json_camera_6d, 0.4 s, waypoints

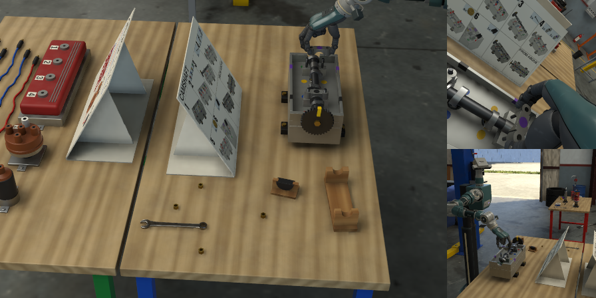R 287 -297 2082, 0 76 65, -100 -6 7, 55, tips 15 10 125, 24 76 125, 6 85 125, -10 43 56, -22 42 51. Base. Camera 1308, 0 -77 -64
{"arm": {"position": [0.287, -0.297, 2.082], "rotation": [-0.090, 0.643, -0.761, -0.996, -0.061, 0.066], "gripper": 0.055, "thumb": [0.015, 0.010, 0.125], "index": [0.024, 0.076, 0.125], "middle": [0.006, 0.085, 0.125], "ring": [-0.010, 0.043, 0.056], "little": [-0.022, 0.042, 0.051]}, "base": [0.000, 0.000, 0.000]}

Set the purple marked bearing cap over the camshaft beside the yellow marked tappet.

{"arm": {"position": [0.283, -0.292, 2.089], "rotation": [-0.092, 0.643, -0.760, -0.996, -0.063, 0.068], "gripper": 0.040, "thumb": [0.016, 0.028, 0.123], "index": [0.023, 0.073, 0.125], "middle": [0.007, 0.071, 0.123], "ring": [-0.010, 0.043, 0.056], "little": [-0.021, 0.042, 0.051]}, "base": [0.000, 0.000, 0.000]}
